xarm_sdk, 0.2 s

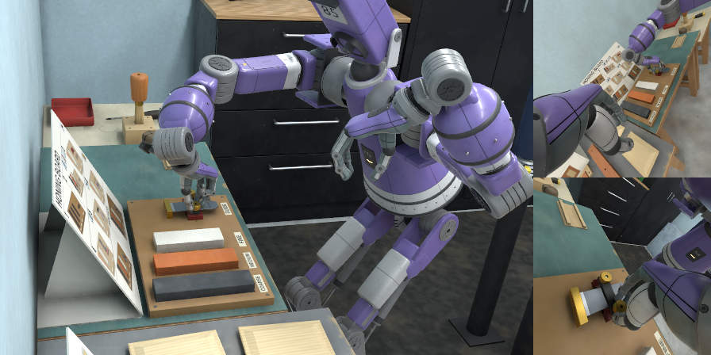R 507 -65 58, 0 0 -100, -91 -41 0, 19, tips 14 29 124, 23 63 126, 6 64 125, -10 41 61. L 421 382 340, 0 0 -100, -65 76 0, 30, tips 15 -24 124, 21 -69 126, 4 -69 125, -12 -70 122. Base. Camera 1142 1139 834, -51 -73 -45, -85 53 9
right.set_servo_cartesian([506.8, -65.4, 58.4, -180.0, -0.3, -65.5])
right.set_gripper_position(166)
right.move_thumb(14.2, 29.4, 124.2)
right.move_index(23.5, 62.6, 125.5)
right.move_middle(6.3, 63.7, 125.0)
right.move_ring(-9.8, 40.6, 61.3)
left.set_servo_cartesian([421.0, 382.0, 340.4, -179.9, 0.0, -139.6])
left.set_gripper_position(267)
left.move_thumb(14.9, -23.9, 124.3)
left.move_index(20.9, -68.9, 125.6)
left.move_middle(4.1, -69.3, 125.3)
left.move_ring(-12.4, -69.5, 121.7)
base.move(0.0, 0.0, 0.0)

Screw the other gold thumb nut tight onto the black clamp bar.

right.set_servo_cartesian([506.9, -65.1, 57.6, -179.9, 0.2, -93.5])
right.set_gripper_position(32)
right.move_thumb(16.2, 35.5, 123.2)
right.move_index(22.8, 59.3, 124.9)
right.move_middle(6.2, 60.7, 124.2)
right.move_ring(-9.8, 41.6, 59.3)
left.set_servo_cartesian([421.2, 381.9, 340.5, -179.9, 0.0, -139.6])
left.set_gripper_position(268)
left.move_thumb(15.0, -23.8, 124.3)
left.move_index(20.9, -69.0, 125.7)
left.move_middle(4.1, -69.3, 125.4)
left.move_ring(-12.4, -69.6, 121.7)
base.move(-0.1, 0.2, 0.0)
